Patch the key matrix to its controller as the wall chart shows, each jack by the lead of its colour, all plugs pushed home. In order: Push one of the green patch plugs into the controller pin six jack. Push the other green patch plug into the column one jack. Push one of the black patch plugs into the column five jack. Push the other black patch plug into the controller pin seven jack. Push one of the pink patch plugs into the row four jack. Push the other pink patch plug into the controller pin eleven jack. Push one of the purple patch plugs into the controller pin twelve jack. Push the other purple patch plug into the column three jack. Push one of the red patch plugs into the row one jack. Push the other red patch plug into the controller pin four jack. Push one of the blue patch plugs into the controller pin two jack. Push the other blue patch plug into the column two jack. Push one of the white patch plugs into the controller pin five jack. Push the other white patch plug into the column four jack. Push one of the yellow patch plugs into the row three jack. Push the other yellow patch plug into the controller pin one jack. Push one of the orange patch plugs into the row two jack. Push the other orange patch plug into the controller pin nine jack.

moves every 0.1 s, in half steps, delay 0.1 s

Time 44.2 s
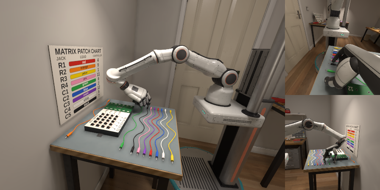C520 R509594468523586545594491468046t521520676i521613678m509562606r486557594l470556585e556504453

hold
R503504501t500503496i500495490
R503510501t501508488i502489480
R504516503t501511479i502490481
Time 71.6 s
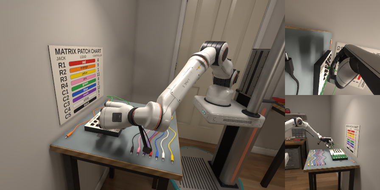C520 R473584389487553584401496487000t525549655i527572658m510564588r486561579l469560572e580498404

R506476510487518498500t501514493i503486490
R505482509490512499500t501516492i504485489
Rt501517492i504484488
R502494503500502500500
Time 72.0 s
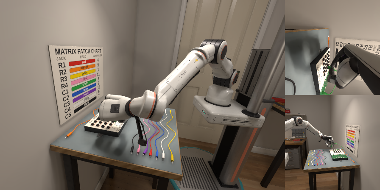C520 R474581390495559581400496497000t525549655i527572658m510564588r486561579l469560572e580497406

hold
hold
R501504502505496497500
R500512500509492495500
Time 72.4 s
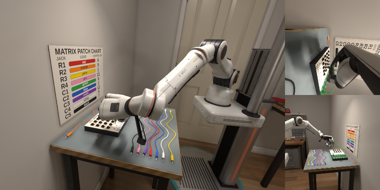C520 R474581390496558581400497497000t525549655i527572658m510564588r486561579l469560572e580498405

R500518500511488496500t501518492i504482488
R499518503513484495500t502520490i505480486
R499520503515484494500t502523488i505478484
R498520501514486497500t502524488i505477483
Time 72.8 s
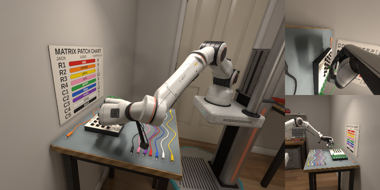C520 R473585390489549586401503486000t525549655i527572658m510564588r486561579l469560572e579500404

R501518502510490497500t503526486i506475481
R502512503505494497500t502525487i505477482
R504506500t501520490i504480486m499501499r500501499l500500499
R508508498t501517491i504482487
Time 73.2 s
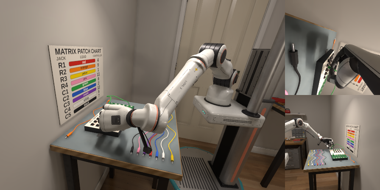C520 R472587390485544588402506481000t525550655i527572658m509564588r486562579l469560572e579501403

R509508495t502520490i504480485r500500499
R512506493t503522488i505478483m500500501l501500501
R511506491t504525487i506476482r500500501
R508504493t505526486i506475480
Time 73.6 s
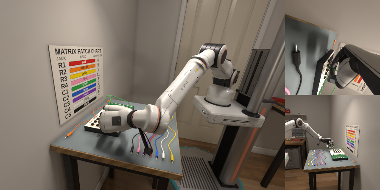C520 R474588388485545588402506481000t523550655i527572658m509565588r486562579l469560571e580502403

R502504495i506475481
R500506496
R501510497
R503512501
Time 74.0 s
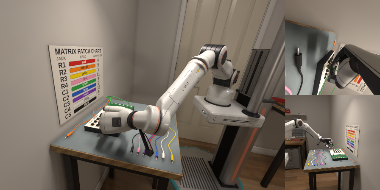C520 R473588387485544588402506481000t523550655i527572658m509564588r486562579l469560572e580503402

R503512501
hold
hold
R504506503
